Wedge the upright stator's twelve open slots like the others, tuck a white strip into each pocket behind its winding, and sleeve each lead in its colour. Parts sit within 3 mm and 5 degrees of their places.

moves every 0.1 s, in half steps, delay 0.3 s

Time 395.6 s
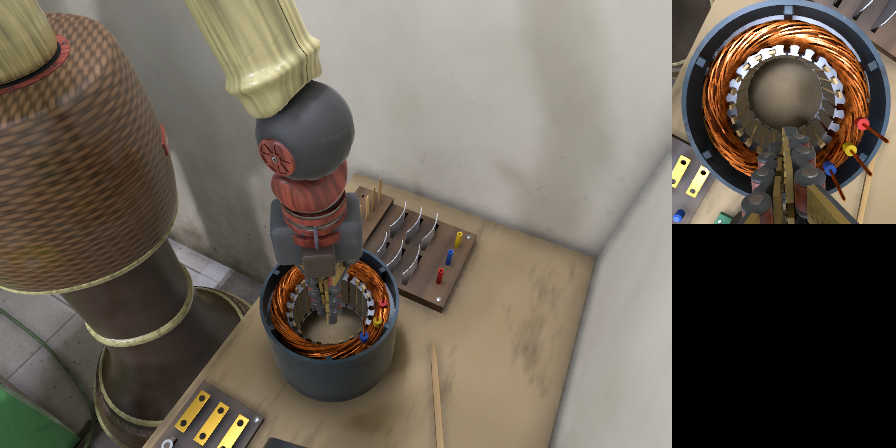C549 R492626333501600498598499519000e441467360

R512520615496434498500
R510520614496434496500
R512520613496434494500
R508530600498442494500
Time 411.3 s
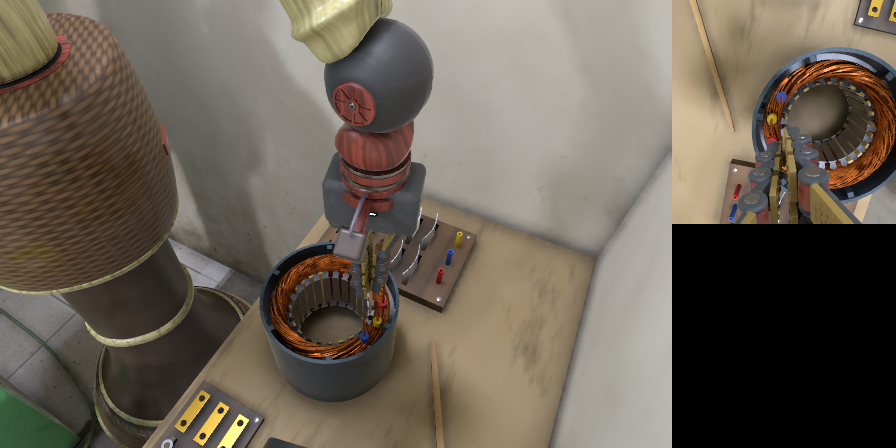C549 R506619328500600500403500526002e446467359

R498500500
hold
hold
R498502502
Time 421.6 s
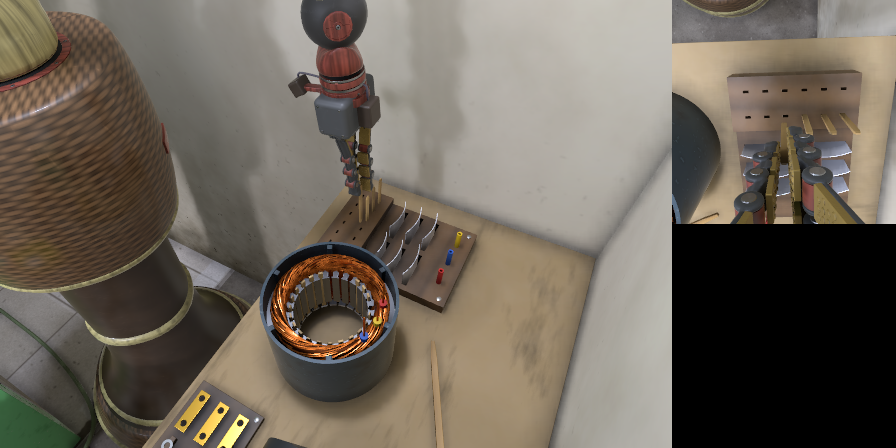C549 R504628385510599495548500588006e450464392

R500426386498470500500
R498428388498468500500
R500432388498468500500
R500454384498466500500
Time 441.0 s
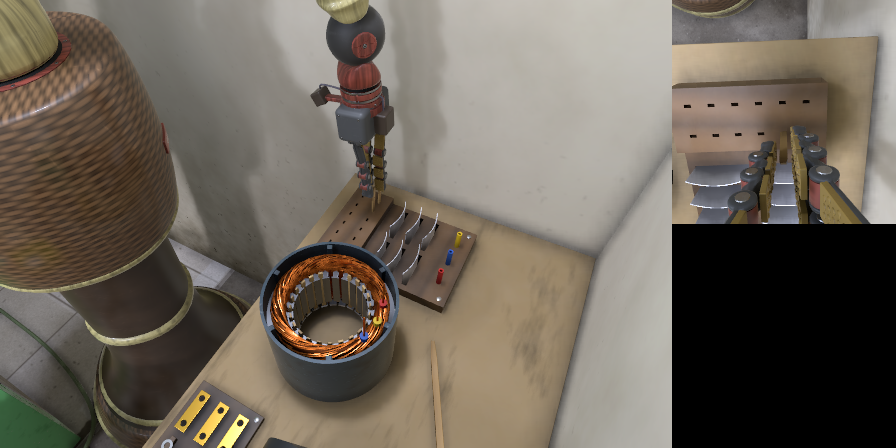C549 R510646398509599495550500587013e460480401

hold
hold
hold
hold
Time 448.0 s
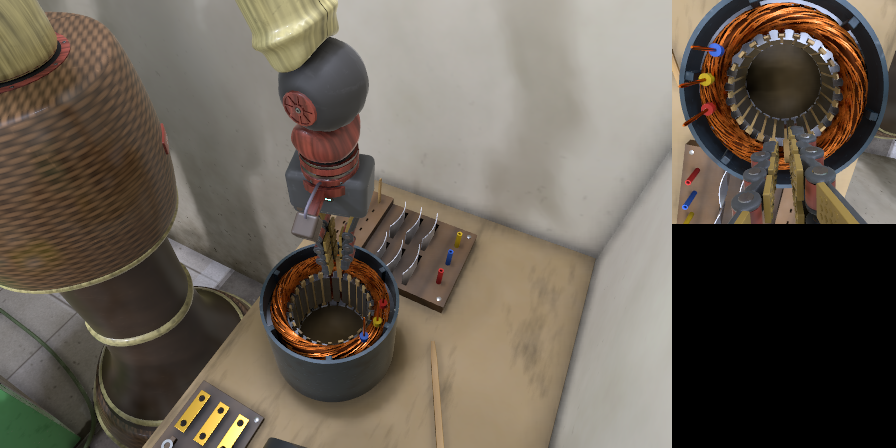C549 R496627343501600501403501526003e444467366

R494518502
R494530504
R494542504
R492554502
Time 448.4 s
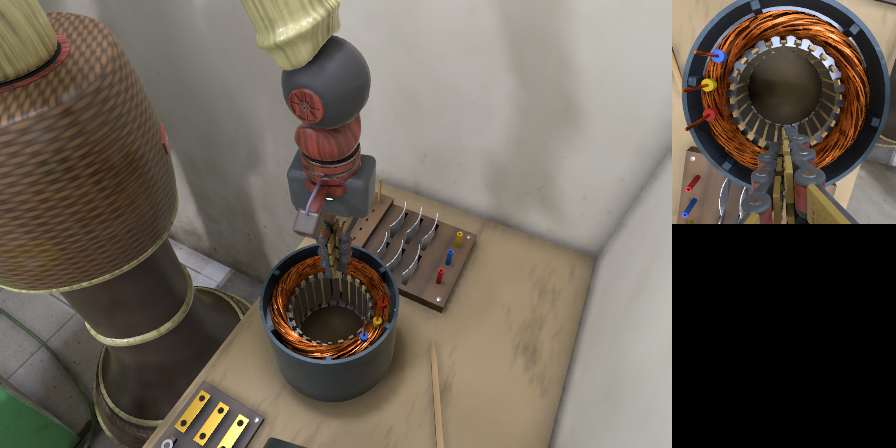C549 R496629343501600500403501526000e445468366

R492554502
R490546504
R492534504
hold
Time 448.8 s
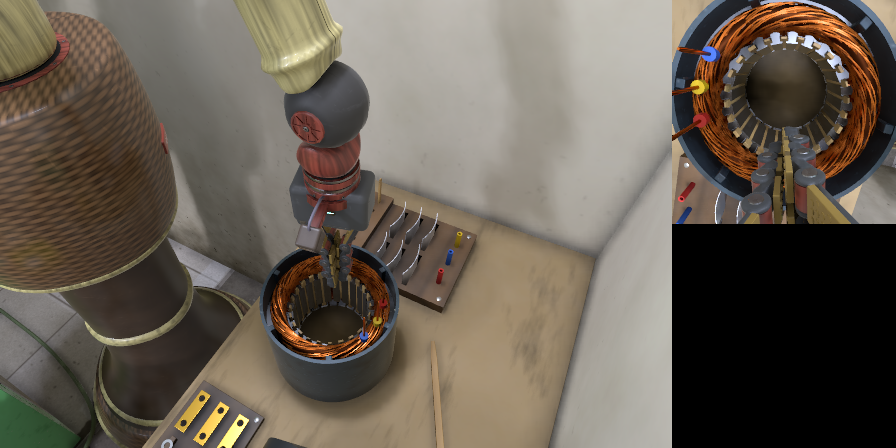C549 R496637343501600500403501526000e448474364

hold
R496506502
R500494500
R500460500
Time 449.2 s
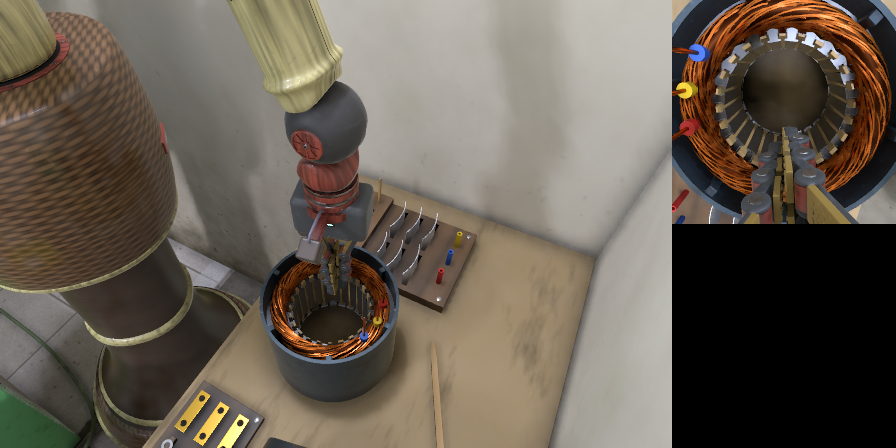C549 R495639343501600500403501525000e449476363

R500422504500504500500
R505402528500524498500
R510416558502548498513
R521458589504572498500
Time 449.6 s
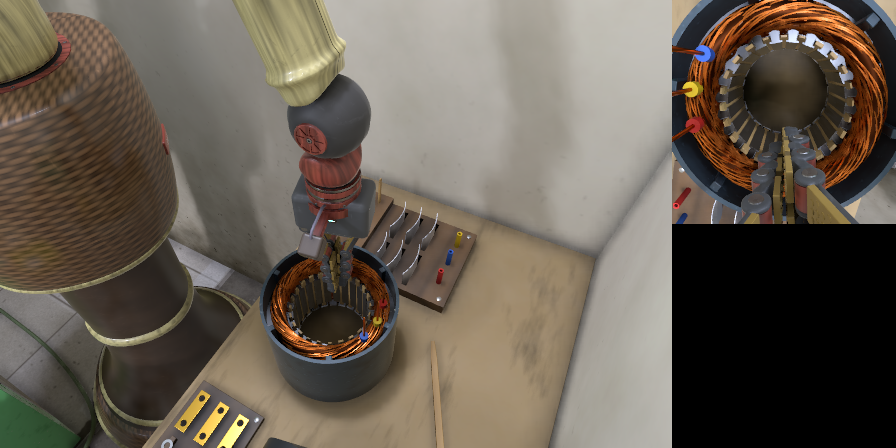C549 R496632343501600500404501526000e446470365

R530498607506590498500
R532524617506598498500
R534528617506600496500
R528526613504598494500
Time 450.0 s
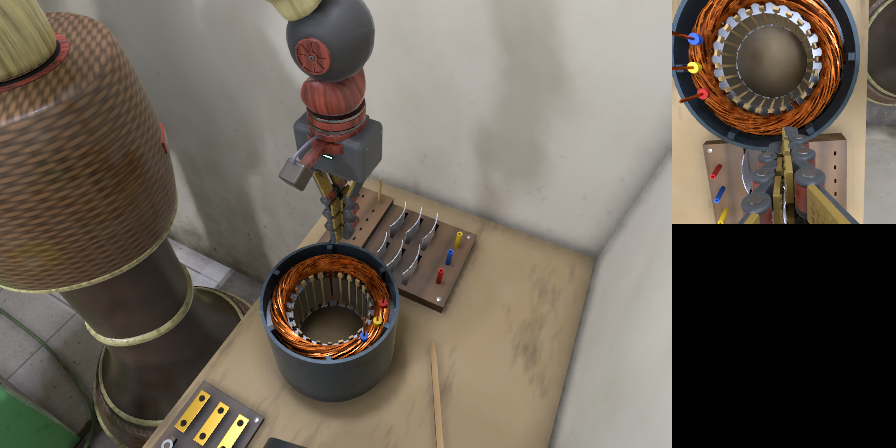C549 R500622358503600501424501565000e444463375

R528524609502596494500
R526522605502590494500
R526522599502584494500
R525524591500578494500
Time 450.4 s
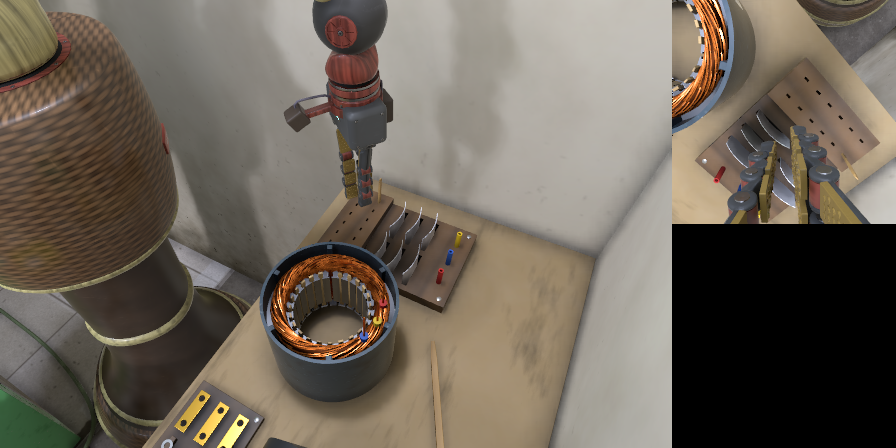C549 R507628380506600500482501598013e449466388

R523534585500572494500
R517544569500560494500
R507546538502534496500
R500536512502512498500
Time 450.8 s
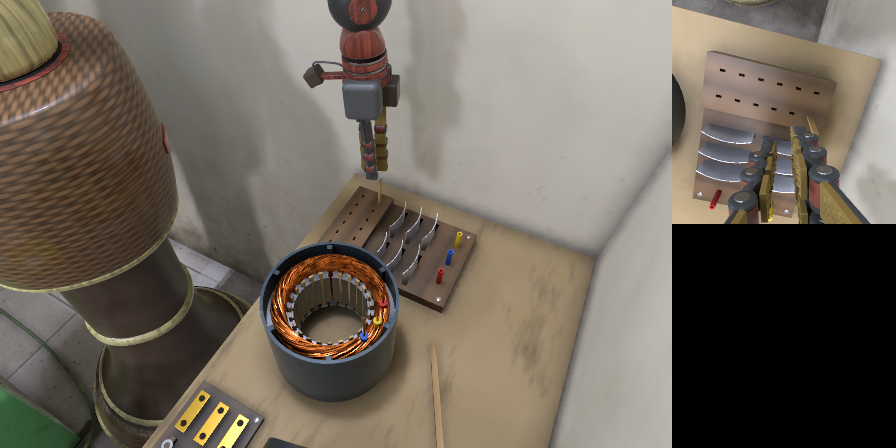C549 R512633399509600496536501593013e454471401

R498518498
hold
hold
hold
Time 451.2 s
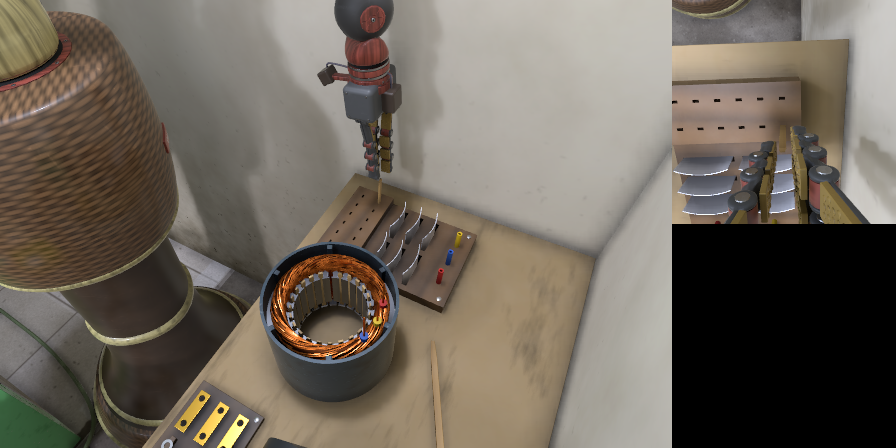C549 R514641404509599495549500587013e457477404

R496508500
R496520500500502500500
R496526498
R500524498
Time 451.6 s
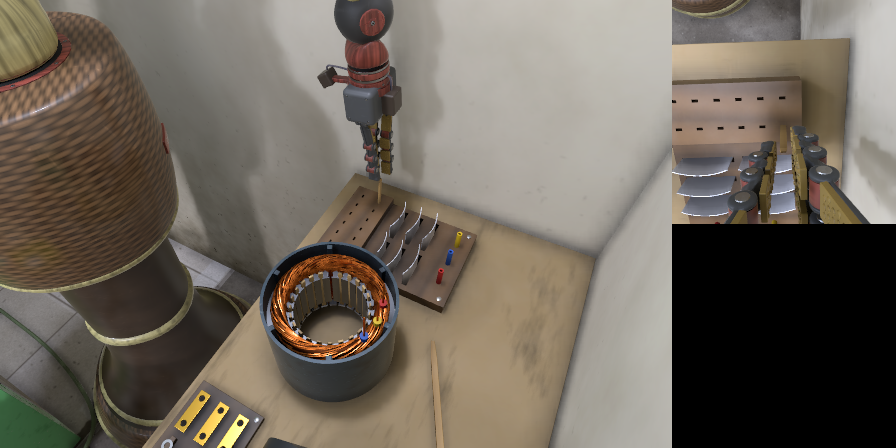C549 R514642404510599495549500587013e457477404

hold
R496504500
hold
R496498500500500500487
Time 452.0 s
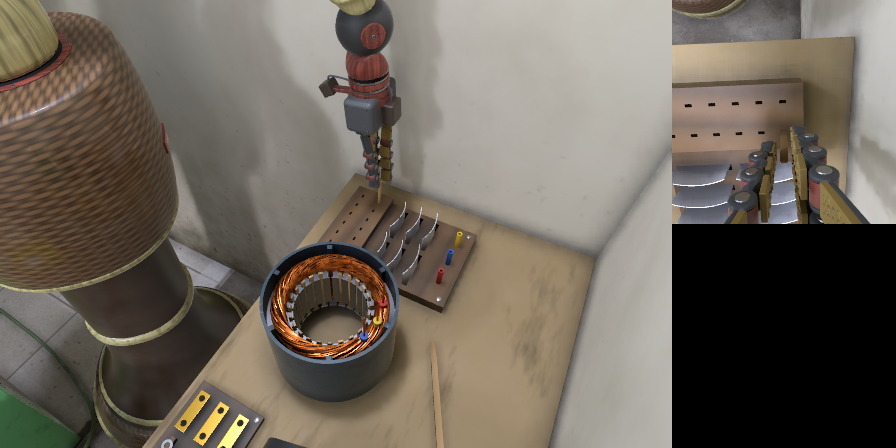C549 R514646404509599495550500587013e460481404

R498498500
hold
hold
hold
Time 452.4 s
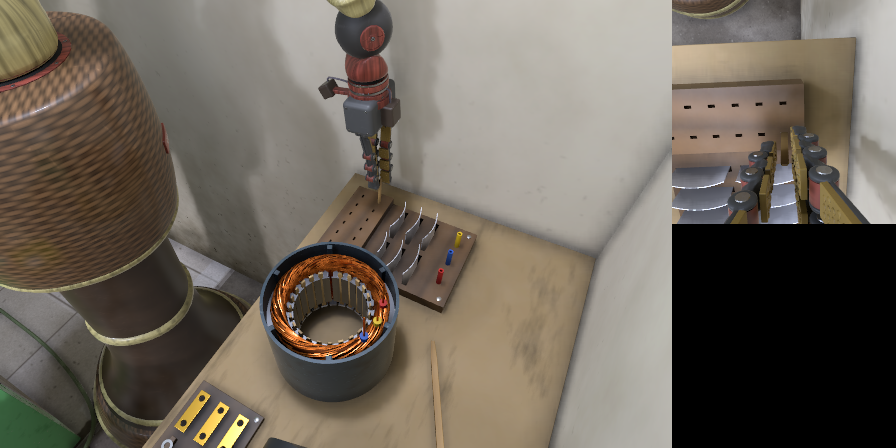C549 R514646404509599495550500587012e460481404

hold
hold
hold
hold
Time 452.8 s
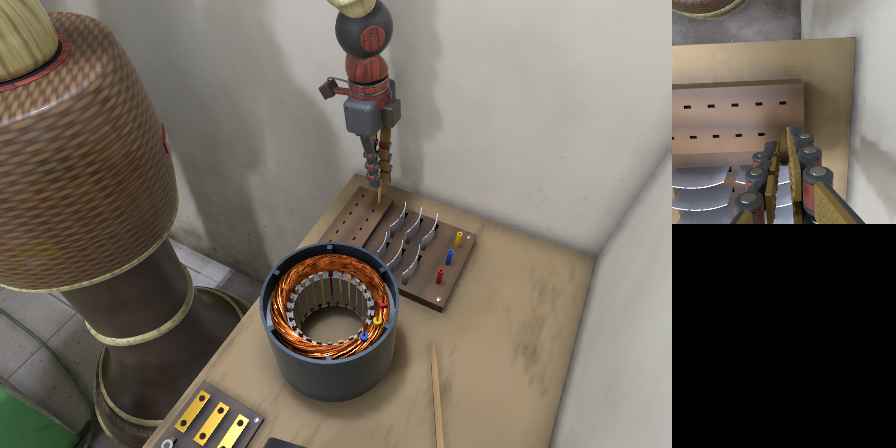C549 R514646404509599495550500587006e460481404

hold
R498486500
R498470500
R498446500
R496428500500498500500
R494406492500490500500
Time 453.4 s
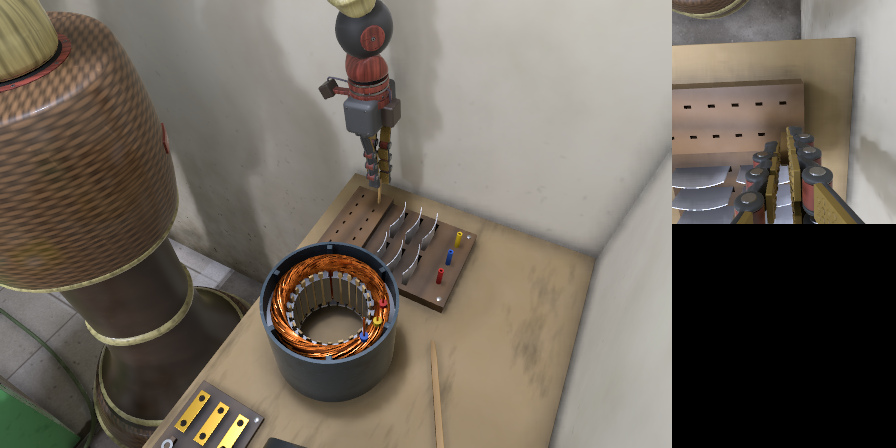C549 R514645404509599495550500587006e459479404

R489396480500478500500
R482412455500456500500
R472440435500434502500
R469462423500422502500
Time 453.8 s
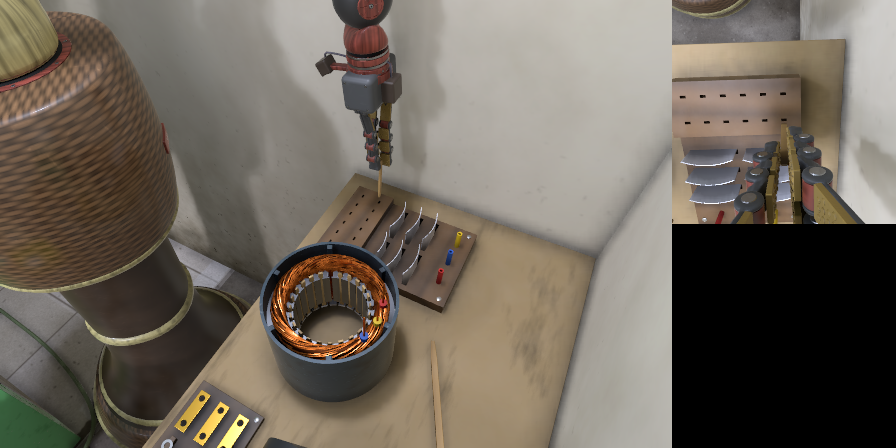C549 R513627402511599496544499590006e450466402

R471464421500420500500
R469466423498418500500
R469464423498416500500
R467464423498414500500
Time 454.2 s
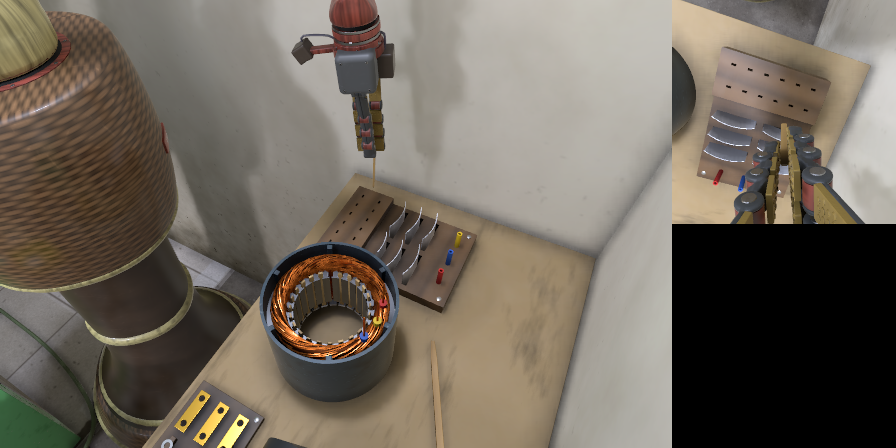C549 R508617388511599501497499600006e443458392

R465462419498412500500
R463460413498406500500
R462456406498400500500
R460464402498394500500
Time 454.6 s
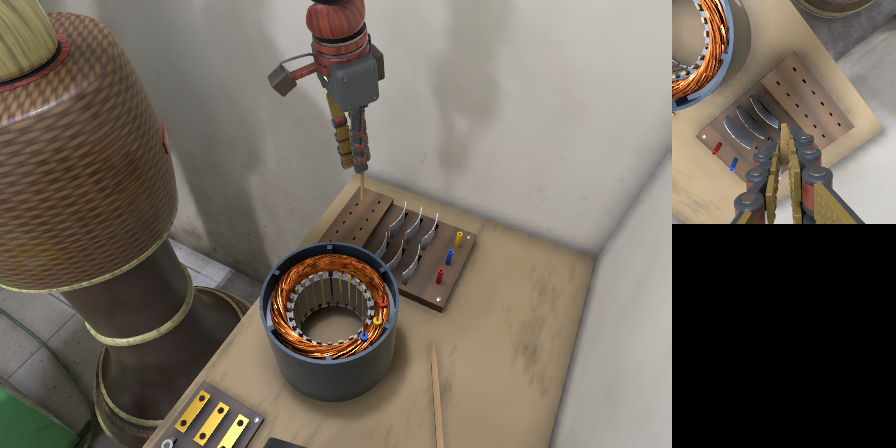C549 R502611374510599506448500586006e435453382

R460480398498392500500
R467520417498410500500
R478570451498446500500
R489594484498478502500
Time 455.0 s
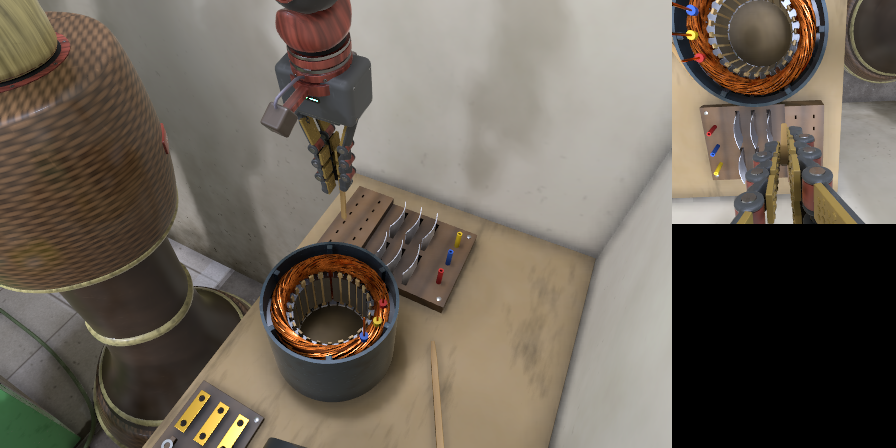C549 R494603353504599511403501524006e430452373

R496578498
R498542502
R494516504
hold
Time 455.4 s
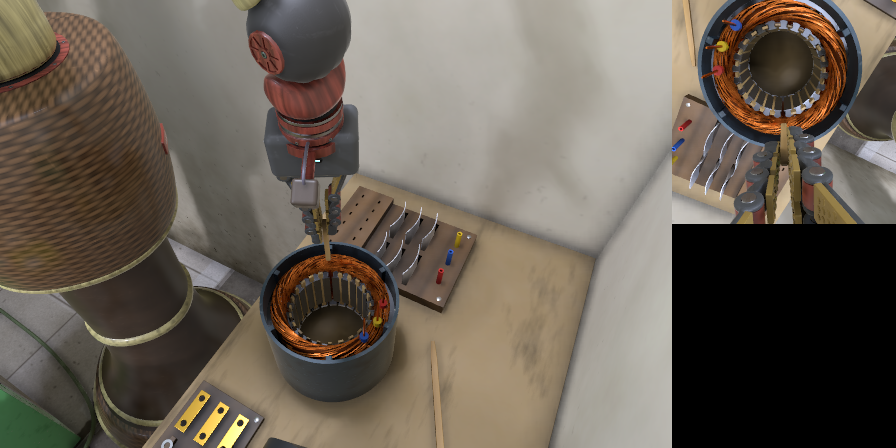C549 R492616346500599512400500500006e437462366

hold
hold
hold
hold
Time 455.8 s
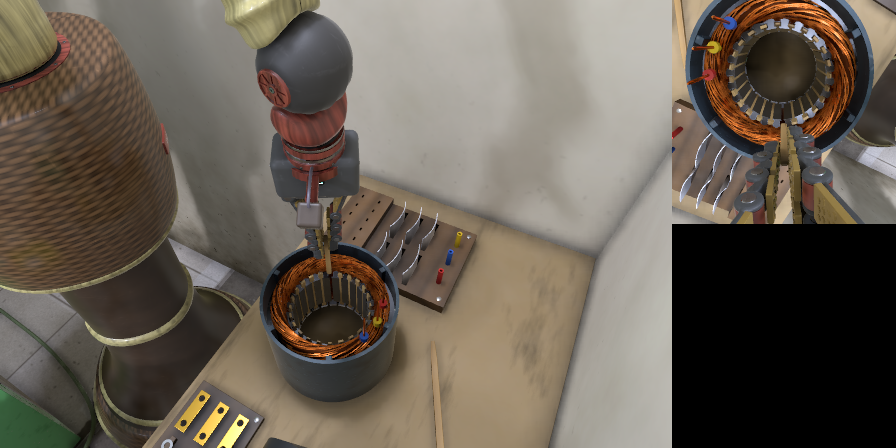C549 R492620346501599511400501500006e438463365

hold
R498502502498498498500
R498506502
R496510502
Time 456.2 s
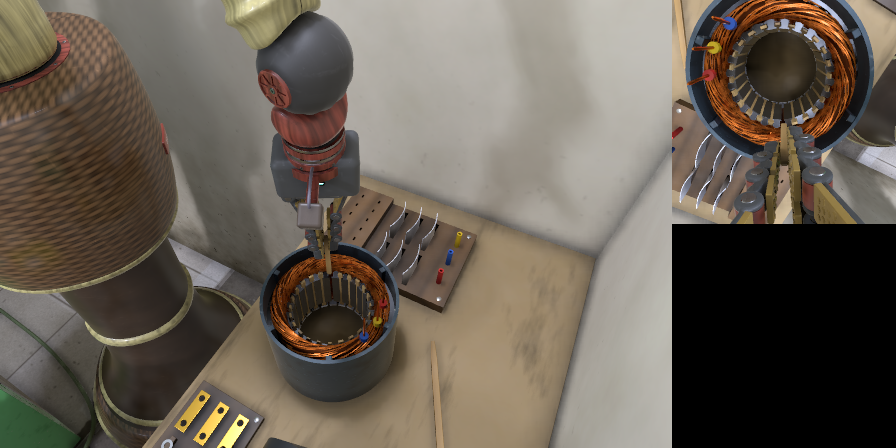C549 R492620346500599511400500500006e438463365

R496512502
R496518502
R496526502
R494538502
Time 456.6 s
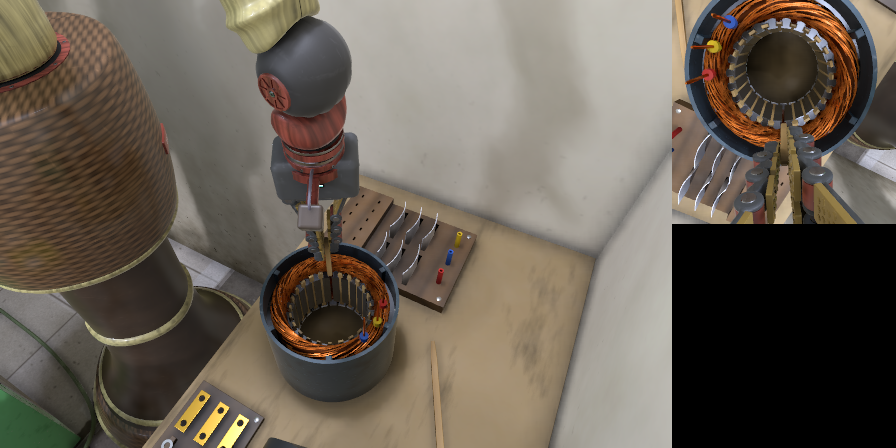C549 R492622346501599510400501499006e438464365

R494548502
R494548502
R492542504
R492526504
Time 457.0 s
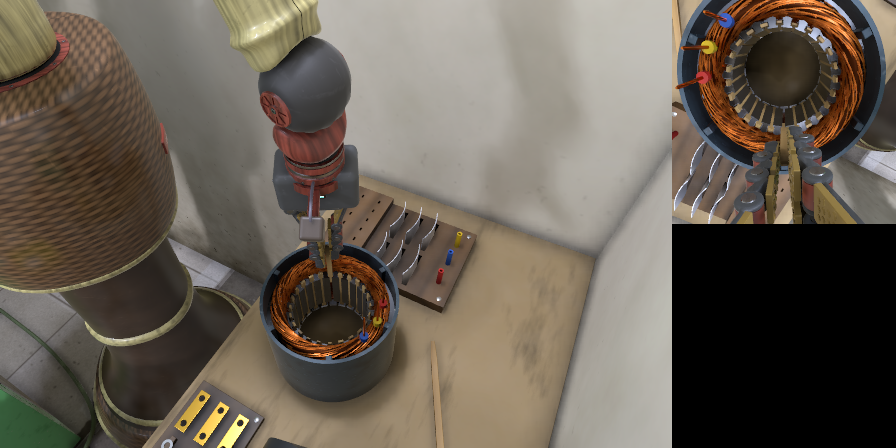C549 R492629346501599510400501499006e441468364

hold
hold
hold
R494506504500500500510
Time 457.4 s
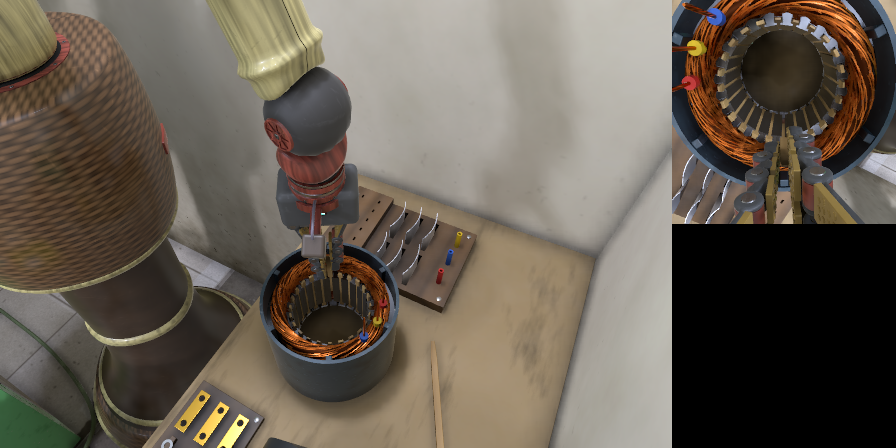C549 R492632346502599510400502499006e443471363

R494506504500500500505
hold
hold
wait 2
R496490500
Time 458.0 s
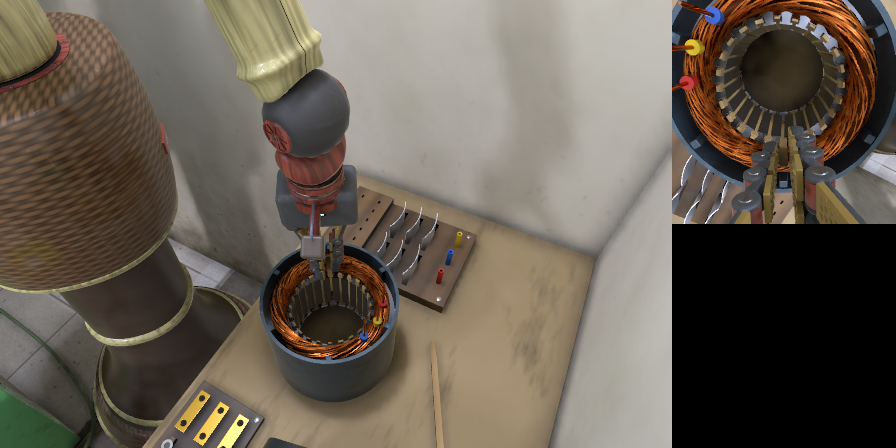C549 R491634346501599510400501499015e443472363

R498480500
R500472500
R500468500
R500476498496500500489
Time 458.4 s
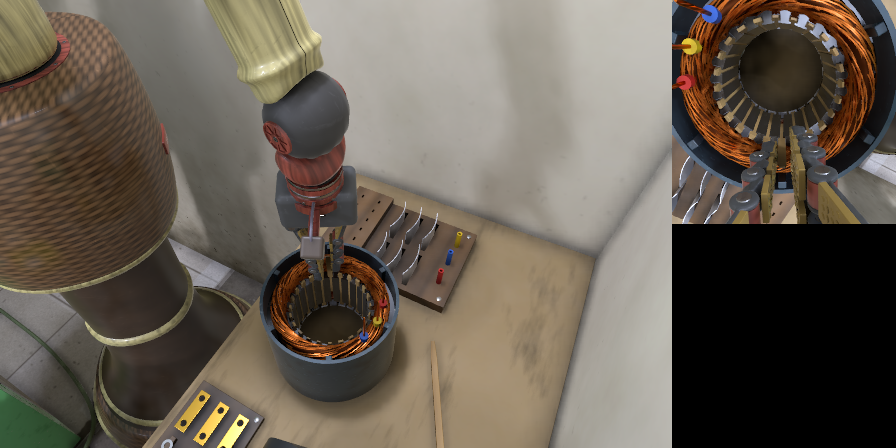C549 R491633346501599510400502499011e442471363

R502486492492500502500
R502496490488500502500
R502498488486500501500
R502498492488502500500
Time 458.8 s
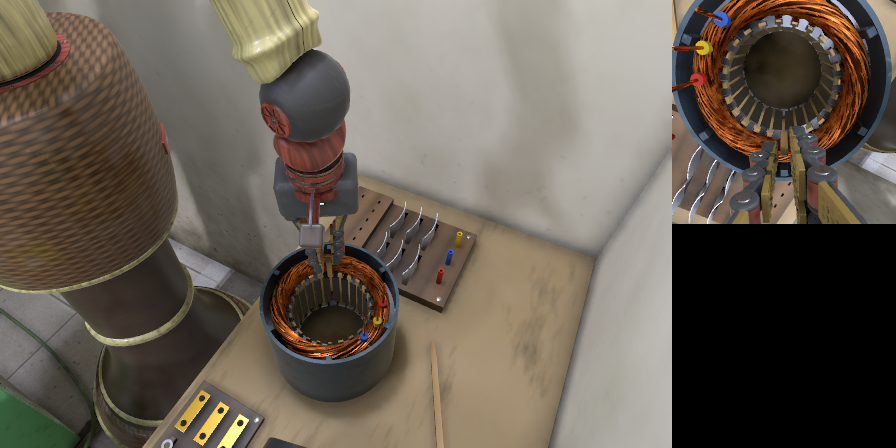C549 R492628346502600508400502499011e441468365

hold
R498502500
R494510502
R494520502
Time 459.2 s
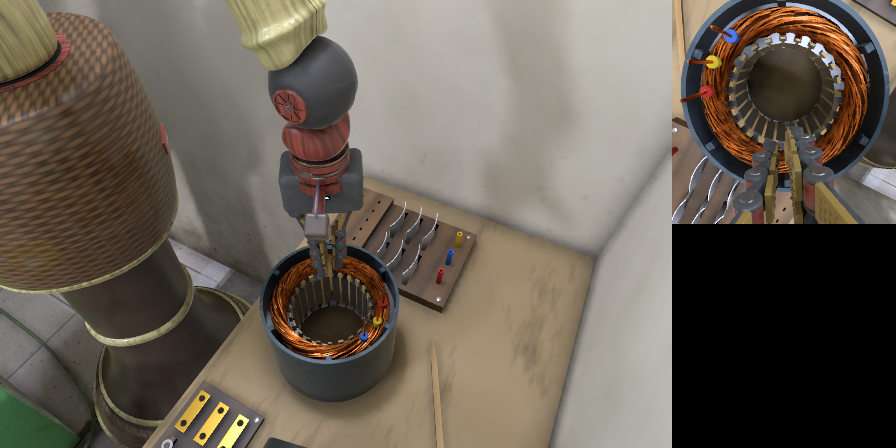C549 R493627344501600500400501500000e442467366

R494530502
R494544502
R492554502
R492550502
